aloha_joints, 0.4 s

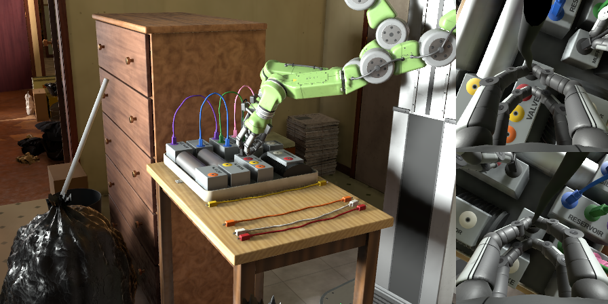R joints 58 -40 66 67 59 -103 44, 354 -423 109, 45 14 -88, 34 -94 3, 1, tips 19 -6 146, 18 11 147, -18 5 145, -18 -5 145. L joints -49 30 28 22 34 -67 72, 457 -332 110, 9 -46 -88, -98 -17 -1, 2, tips 19 7 146, 18 -11 146, -18 -5 147, -18 5 147. Torso joints 813. Base. Camera 1470 956 636, -56 -77 -31, -81 59 0
[-0.864, 0.528, 0.493, 0.393, 0.598, -1.173, 1.257, 0.01, 0.019, 0.007, 0.146, 0.018, -0.011, 0.146, -0.018, -0.005, 0.147, -0.018, 0.005, 0.147, 1.014, -0.700, 1.144, 1.176, 1.033, -1.801, 0.761, 0.01, 0.019, -0.006, 0.146, 0.018, 0.011, 0.147, -0.018, 0.005, 0.145, -0.018, -0.005, 0.145, 0.813, 0.000, 0.000, 0.000]

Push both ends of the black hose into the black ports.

[-0.862, 0.501, 0.523, 0.407, 0.602, -1.188, 1.264, 0.00, 0.019, 0.011, 0.146, 0.018, -0.010, 0.146, -0.018, -0.009, 0.145, -0.018, 0.009, 0.145, 1.021, -0.711, 1.154, 1.184, 1.041, -1.813, 0.761, 0.00, 0.018, -0.010, 0.145, 0.018, 0.009, 0.145, -0.018, 0.008, 0.145, -0.018, -0.009, 0.145, 0.814, 0.000, 0.000, 0.000]
